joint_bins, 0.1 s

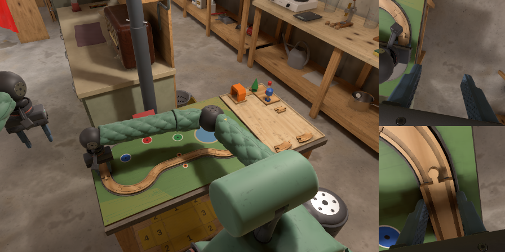R joints 89 -4 -87 81 88 -93 85, 692 334 38, 0 0 -100, -1 100 0, 39. L joints 149 67 -123 107 116 -106 37, 621 480 364, 0 0 -100, -1 100 0, 54. Torso joints 442. Base. Camera -121 265 965, 67 -29 -68, -41 -91 -2

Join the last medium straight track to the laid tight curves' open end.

127 128 128 128 127 128 128 58 128 128 128 128 128 128 128 126 128 128 128 128
